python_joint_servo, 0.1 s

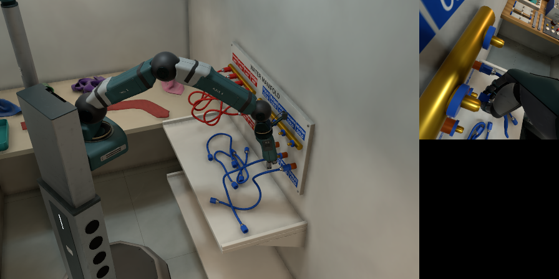R joints 53 51 70 49 82, 490 -506 1006, 51 31 -80, -50 -65 -57, 15, tips 14 35 123, 23 66 129, 3 65 127. Torso joints 718. Base. Camera -600 -1247 2046, 58 56 -59, 70 -72 0
arm.servo_j([0.920, 0.892, 1.220, 0.849, 1.431])
arm.gripper.move(0.015)
arm.move_thumb(0.014, 0.035, 0.123)
arm.move_index(0.023, 0.066, 0.129)
arm.move_middle(0.003, 0.065, 0.127)
torso.move(0.718)
base.move(0.000, 0.000, 0.000)

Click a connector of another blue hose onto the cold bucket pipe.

arm.servo_j([0.921, 0.851, 1.305, 0.732, 1.388])
arm.gripper.move(0.000)
arm.move_thumb(0.018, 0.058, 0.114)
arm.move_index(0.021, 0.049, 0.123)
arm.move_middle(0.004, 0.056, 0.124)
